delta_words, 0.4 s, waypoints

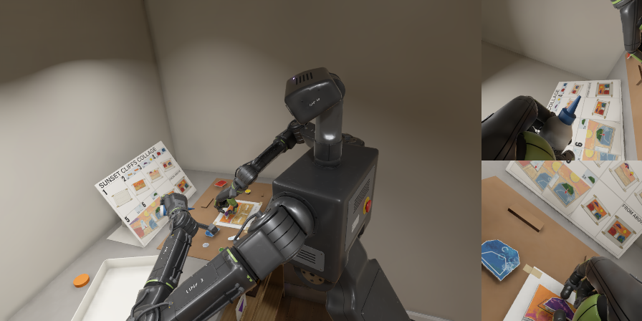R -126 748 1023, -1 100 0, -92 0 39, 7, tips 17 31 107, 18 61 109, 6 44 65, -10 42 58, -22 41 53. L -295 594 847, -57 66 49, -9 54 -84, 4, tips 15 -34 123, 20 -55 125, 4 -52 124, -13 -51 121, -27 -60 109. Base. Camera 769, -4 44 90, 100 9 0

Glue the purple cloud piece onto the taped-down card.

R down 3 tipaway 0 close 4t500503498i501495498m500500502r500499502l501500502 L right 0 close 4t500494499i501504499m500500500r501501499l501502500 B500500500
